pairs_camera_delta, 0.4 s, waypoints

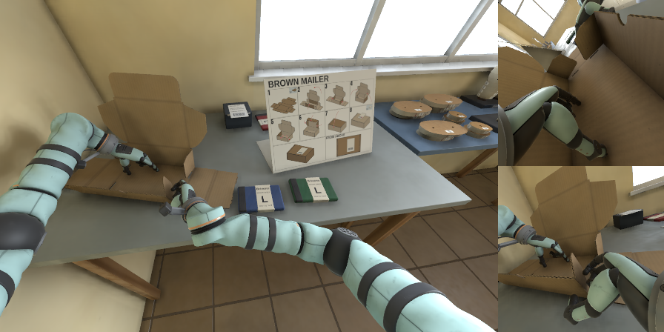R -232 89 501, -88 24 40, 13 -70 70, 27, tips 13 12 90, 13 67 92, 5 36 63. L -361 16 606, -1 64 77, -99 12 -12, 55, tips 14 8 103, 13 -83 105, 5 -37 62. Base. Head -3 30. Camera 455, 1 -71 -70

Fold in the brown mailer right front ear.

R: position x=-4 y=-2 z=+8 rotation rx=-0.6 ry=-0.9 rz=-1.2 grip=-8 thumb thumb_x=+0 thumb_y=+7 thumb_z=-1 index index_x=+2 index_y=-8 index_z=-3 middle middle_x=+0 middle_y=+0 middle_z=-2 | L: position x=-3 y=+13 z=+11 rotation rx=-0.3 ry=+1.2 rz=-0.8 grip=-15 thumb thumb_x=+2 thumb_y=-2 thumb_z=+1 index index_x=+1 index_y=+9 index_z=+2 middle middle_x=+0 middle_y=+1 middle_z=+1 | base forward=+0 left=+0 turn_left=+0.0 | head pan=-0.2 tilt=+0.0
